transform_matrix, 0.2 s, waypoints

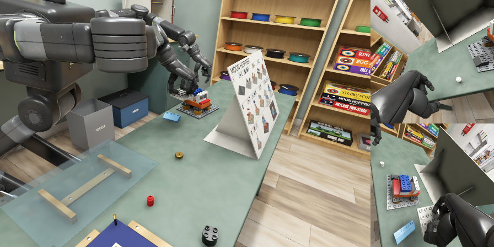R 482 -11 875, 0 0 -100, 99 14 0, 15, tips 17 25 107, 18 67 108, 6 44 64, -10 42 58, -22 41 52. L 577 370 820, 0 0 -100, -98 21 0, 17, tips 15 -25 124, 15 -69 125, 6 -44 74, -10 -40 66, -21 -39 60. Base. Camera 492 -760 1173, 1 87 -49, 100 3 8
right matrix: -0.136 0.991 -0.002 0.482 0.991 0.136 -0.002 -0.011 -0.001 -0.003 -1.000 0.875; gripper: 0.015; thumb: 0.017 0.025 0.107; index: 0.018 0.067 0.108; middle: 0.006 0.044 0.064; ring: -0.010 0.042 0.058; little: -0.022 0.041 0.052
left matrix: -0.208 -0.978 -0.003 0.577 -0.978 0.208 -0.004 0.370 0.005 0.002 -1.000 0.820; gripper: 0.017; thumb: 0.015 -0.025 0.124; index: 0.015 -0.069 0.125; middle: 0.006 -0.044 0.074; ring: -0.010 -0.040 0.066; little: -0.021 -0.039 0.060
base: 0.000 0.000 0.000

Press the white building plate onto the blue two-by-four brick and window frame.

right matrix: -0.144 0.990 0.000 0.517 0.990 0.144 0.001 0.055 0.001 0.001 -1.000 0.885; gripper: 0.000; thumb: 0.018 0.026 0.106; index: 0.018 0.063 0.106; ring: -0.011 0.042 0.058; little: -0.021 0.041 0.053
left matrix: -0.205 -0.979 -0.003 0.577 -0.979 0.205 -0.002 0.369 0.002 0.003 -1.000 0.821; middle: 0.006 -0.044 0.075; ring: -0.010 -0.040 0.065; little: -0.021 -0.039 0.059
